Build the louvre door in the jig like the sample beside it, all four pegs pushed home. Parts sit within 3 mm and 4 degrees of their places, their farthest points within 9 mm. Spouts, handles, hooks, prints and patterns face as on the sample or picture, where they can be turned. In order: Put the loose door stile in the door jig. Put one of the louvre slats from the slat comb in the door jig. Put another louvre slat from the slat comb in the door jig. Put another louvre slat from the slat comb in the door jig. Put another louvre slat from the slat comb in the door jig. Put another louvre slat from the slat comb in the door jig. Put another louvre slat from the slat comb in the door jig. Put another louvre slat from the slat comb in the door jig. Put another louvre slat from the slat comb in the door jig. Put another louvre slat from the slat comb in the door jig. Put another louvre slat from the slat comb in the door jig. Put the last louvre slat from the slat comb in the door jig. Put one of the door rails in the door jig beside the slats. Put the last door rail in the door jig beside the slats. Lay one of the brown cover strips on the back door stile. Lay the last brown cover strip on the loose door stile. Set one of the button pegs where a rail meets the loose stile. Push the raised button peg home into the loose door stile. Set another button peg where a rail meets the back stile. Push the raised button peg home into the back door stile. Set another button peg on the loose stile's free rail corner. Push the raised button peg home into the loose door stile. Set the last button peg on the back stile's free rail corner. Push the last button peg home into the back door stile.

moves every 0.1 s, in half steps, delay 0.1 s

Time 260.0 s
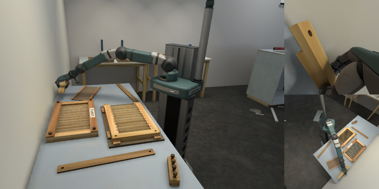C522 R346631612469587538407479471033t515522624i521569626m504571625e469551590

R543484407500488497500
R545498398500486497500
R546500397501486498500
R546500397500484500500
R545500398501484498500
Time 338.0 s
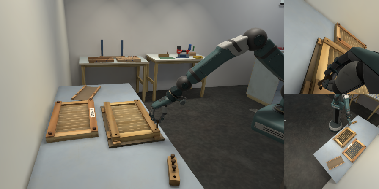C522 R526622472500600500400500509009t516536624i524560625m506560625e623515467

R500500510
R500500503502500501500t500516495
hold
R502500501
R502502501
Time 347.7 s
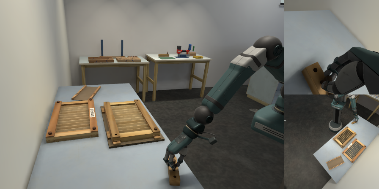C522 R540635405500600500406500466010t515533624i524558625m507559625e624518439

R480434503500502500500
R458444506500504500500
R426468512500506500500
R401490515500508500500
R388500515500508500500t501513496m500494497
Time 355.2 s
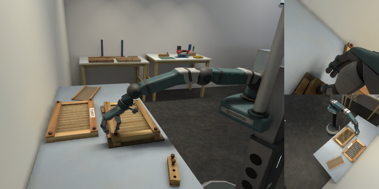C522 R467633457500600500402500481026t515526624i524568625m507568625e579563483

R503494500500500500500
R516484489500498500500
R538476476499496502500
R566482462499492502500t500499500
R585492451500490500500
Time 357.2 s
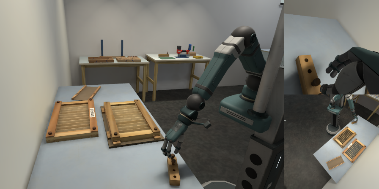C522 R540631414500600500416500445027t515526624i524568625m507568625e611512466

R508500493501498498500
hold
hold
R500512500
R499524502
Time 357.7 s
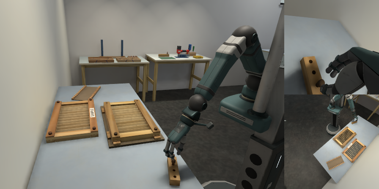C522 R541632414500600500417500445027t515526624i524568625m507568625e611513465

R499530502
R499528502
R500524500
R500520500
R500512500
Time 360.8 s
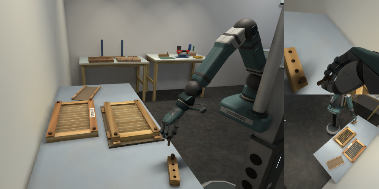C522 R534619436500600500409500459010t516534624i524559625m506558626e615504478

R467490616501524498500t500517494i498492497m499490495
R467492616500524500500t500518494i498491497
R469494617500524500500t501518494m500490495
R469496617502522501500
R468498619503522500500
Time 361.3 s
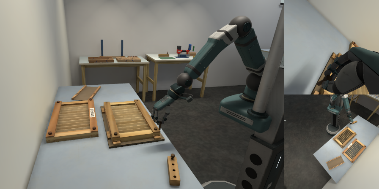C522 R526617467500600500402500480009t515534624i523559625m506557625e614502488

R469498617501524498500
R469498617500524500500
R469498617502522501500
R469500617502522501500
R471500618500522500500
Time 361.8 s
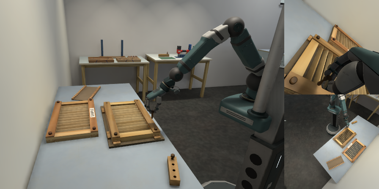C522 R518617493500600500400500499009t515534624i523559625m506557625e611504499

R469500617500522500500
R471502618500522500500
R471502618502520501500
R472504617502520501500
R470504615502520501500
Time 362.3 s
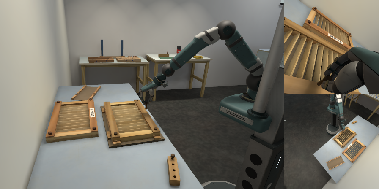C522 R510618522500600500402500518009t515534624i523559625m506557625e606509509

R470506615500518500500
R470506615502518501500
R472508617502518501500
R472510617502516501500
R472512609500516500500
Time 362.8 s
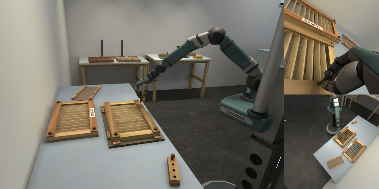C522 R502620554500600500406500534009t515534624i523559625m506557625e600518521

R474514603500514500500
R480510585502510501500
R487506560502508501500
R492502534
R498502516
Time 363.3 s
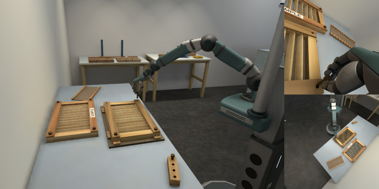C522 R497622570500600500409500541009t515534624i523559625m506557625e596528529

hold
hold
hold
R500510500502500501500
R502520501
R503526500502498501500
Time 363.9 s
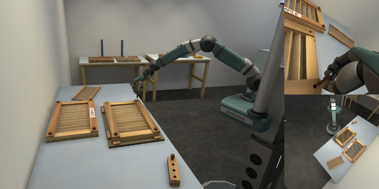C522 R498624570500600500409499541009t515534624i523559625m506557625e596528530

R503522500t500518494i499492497m499489495
R503516500502500501500
R500512500
R498510499t500515495i499494498m500491495
R498508496500500500500t500512496i499495498m501493496
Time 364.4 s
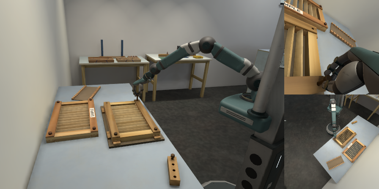C522 R498628570499600501409498541008t515534624i524558625m505556625e595530530

R498506496t500514495i498494498
Rt500516495i498493498m500492496
Rt501518494i498492498m499491496
hold
R500504500499502502500t501521493i498491497m499489495
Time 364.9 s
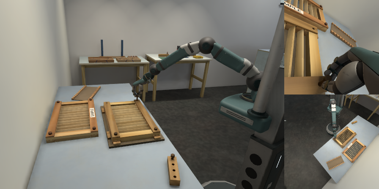C522 R497628570499600501409498540009t515534624i524558625m506556625e595530530

R500504503493510502500t502525490i498488495m499487493
R502506504489516504500t502526490
R502510504492514504500t503526490
R502514501
R499518502
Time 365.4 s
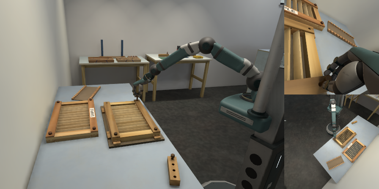C522 R498629570496600496412498548007t514535624i524558625m505556624e595531531

R498518503
hold
hold
hold
Rt502513496i498494498m500493497
Rt500499500i500499500m500499500
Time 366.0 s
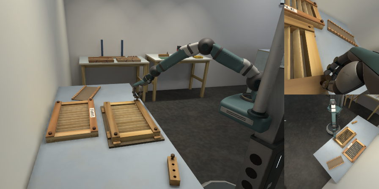C522 R497631570496600496412498548007t514535624i524558625m505556624e594532531

Rt500498500i500502500m500502500
Rt500497500i500504500m500504500
Rt500493500i500509500m500510500
Rt501493500i500509500m501511501
Rt501496500i500505500m501507501
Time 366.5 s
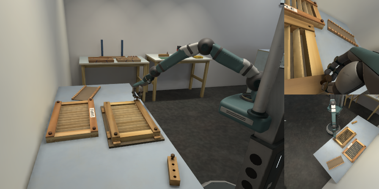C522 R497632571496600496412498548021t514528625i524564625m505563625e594532531

hold
R500490500
R500474500
R490466503501496498500i499500500
R477472507506488495500
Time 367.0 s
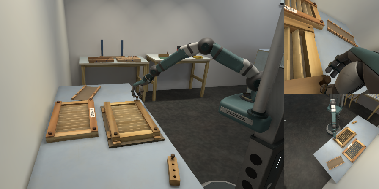C522 R497628571496600496412498548027t515526624i524568625m506568626e595530531

R473492509508486493500
R480510507505490494500
R492520504
R499524502
R500532500t500501500
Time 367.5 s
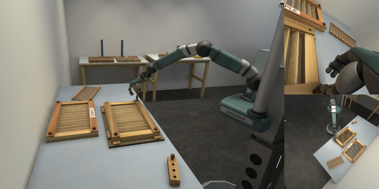C522 R493628572501600500409500541028t515525625i524568625m506568626e592536531

R500536500t500501500
R500534500
R502532501
R502526501t500502500
hold
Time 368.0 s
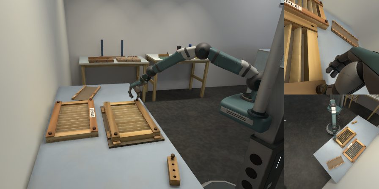C522 R493633572500600500409500541028t515525624i524568625m506568626e591539532

R500526500
hold
Rt501502500
R502516501
R502500501
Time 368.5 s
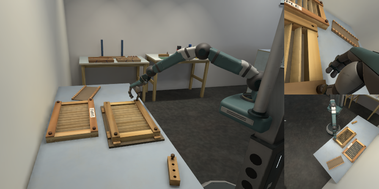C522 R493633572501600500409501541027t515526624i524568625m506568626e591539532

R504488491500498503500t501502500
R511480468500496503500t501502500
R522478439500492503500t500499500
R529488412500488500500
R532498399500486500500
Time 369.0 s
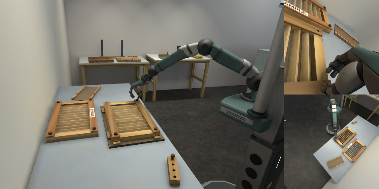C522 R497629561500600500407500537026t515527624i523568625m506568626e594529527

R534502393500486500500
R535500391500486500500
R535500391498484499500
R533500390498484499500
R533502390498482499500
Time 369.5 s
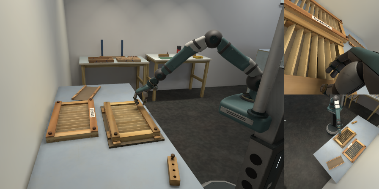C522 R505630534500600500403500524027t515526624i523568625m506568626e598518515

R533502390500482500500
R533502390500482500500
R533500390498482499500
R535500388498480499500
R535500388498480499500
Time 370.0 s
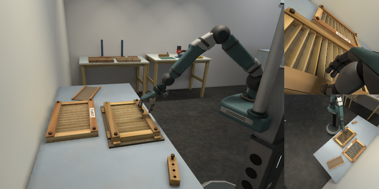C522 R514630507500600500400500507027t515526624i523568625m506568626e602512504

R535500388500478500500
R535502388500478500500
R535500388498478499500
R535500388498478499500
R535500388498478499500
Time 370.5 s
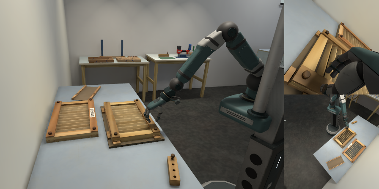C522 R523630479500600500401500488027t515526624i523568625m506568626e606508493

R535502388498478499500
R535500388500478500500
R535500388500476500500
R536500387500476500500
R536502387498478499500
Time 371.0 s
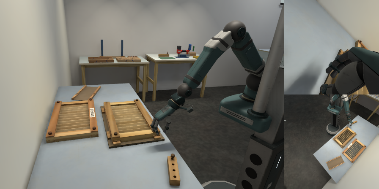C522 R533630449500600500406500466027t515526624i523568625m506568626e609508481

R536502389498478499500
R535500394500478500500
R533500400499480502500
R527500418499484502500
R519500442500490500500
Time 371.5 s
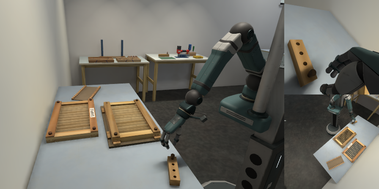C522 R540631427500600500413500451027t515526624i523568625m506568626e611509471

R513500467500494500500
R506500485
hold
hold
hold
R500512500
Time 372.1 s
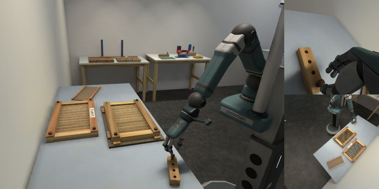C522 R541631422500600500414500449027t515526624i523568625m506568626e612510469

R499524502
R499530502
R499528502
R500524500500500500500
R500518500
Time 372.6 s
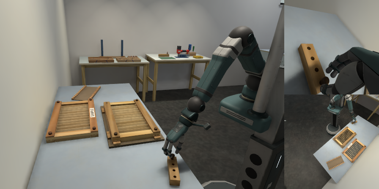C522 R541638423500600500414500449027t515526624i523568625m506568626e609514467

R500510500
R502504501
hold
hold
Rt500505500i500496500m500495500
hold
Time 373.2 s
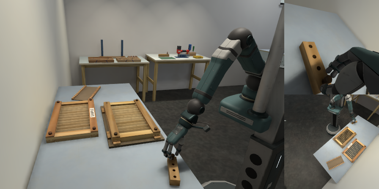C522 R541639423500600500414500449026t515526624i523568625m506568626e608515467

Rt500505500i500496500m500494500
Rt500504500i500496500m500494500
Rt500504500i500496500m500494500
Rt500504500i500495500m500494500
Rt500499500i500495500m500500499
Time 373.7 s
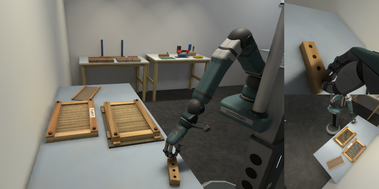C522 R541639423500600500414500449013t515532625i524561625m506560626e608514467

Ri500495500
Rt500506498i500499499m500495498
Rt501515496i499497499m500492498
R500498500t501517495i499496498m500492497
R500486500
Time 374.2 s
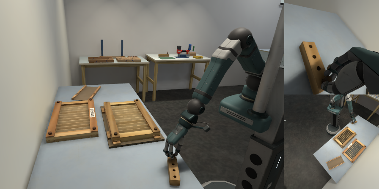C522 R541638423500600500414500449010t516534624i524559626m507558626e608514467

R500470500t501514496i499494498m499492497
R500452500
R498438499
R484436495
R464444488500502500500
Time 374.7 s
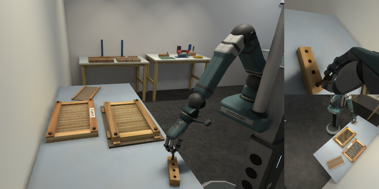C522 R540628422500600500414500449010t516534624i524559625m506558626e613508470

R434466478
R410486467500504500500
R398498463
R395500463500504500500t500515495i499493497m500491495
R395500466t500516494i498492497m500490495
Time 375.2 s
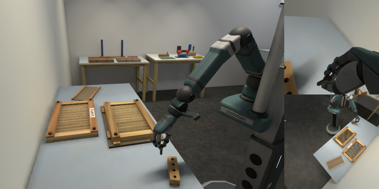C522 R521622415500600500413501451010t516534624i524559625m506558626e604519467

R395500466499504502500t500518494i498492497m500489495
R403500466
R413500469
R437500477
R460500487
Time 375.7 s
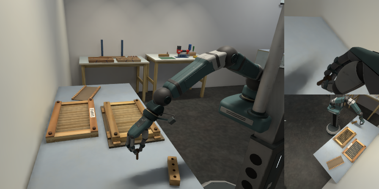C522 R495622406501600500412501453009t516534624i524558625m507558626e593540462

R481500495499500502500
hold
R500500500
hold
hold
B506500496
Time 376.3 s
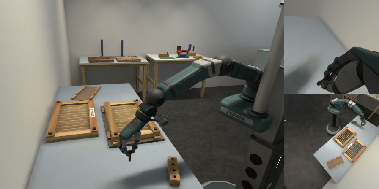C522 R493622406500600500412500453009t516534624i524558625m507558626e591544462

B515500491
B527500483
B538499476
R498500503 B549499469
B557498465
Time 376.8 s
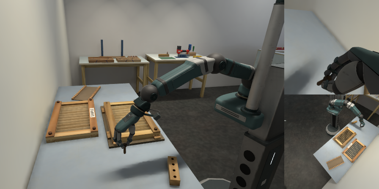C522 R481622430500600500409500459009t516534624i524558625m507558626e582544480

B563498462
R502498501 B567497459
B570497458
R500498503 B571497458
B571497459
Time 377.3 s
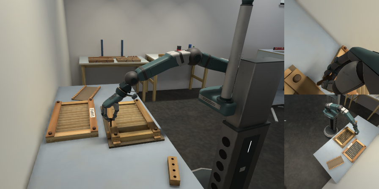C522 R458622489500600500404500473009t516534624i524558625m507558626e566544523

B567497461
Rm499489494 B562498463
B554498469
R502500497500500500500 B546499473
B537499478
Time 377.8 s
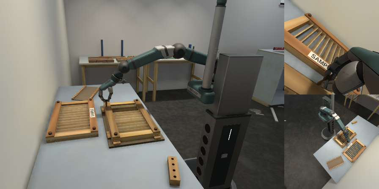C522 R446622539500600500401500484009t516534624i524558625m506557625e558544563

B526499485
R501498496 B514499491
hold
hold
hold
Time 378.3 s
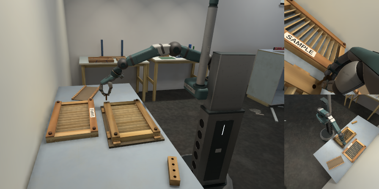C522 R444622554500600500401500488009t516534624i524558625m506557625e556544572

hold
hold
hold
hold
R503512502 B500500500
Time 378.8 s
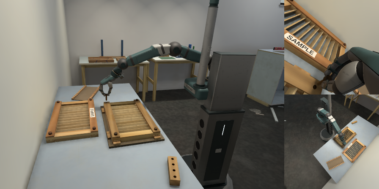C522 R444622554500600500401500488009t516534624i524558625m506557625e556544572

R505524504500500503500
R505528504
R502520501
R502518501
R500514500499500502500
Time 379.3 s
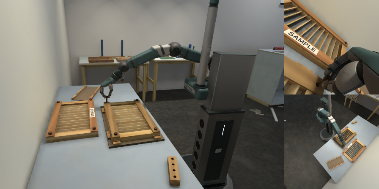C522 R445627555499600500401499488009t516534624i524558625m506557625e556545572

hold
R502506501
hold
hold
R500508500t499521492i499492497m499488494
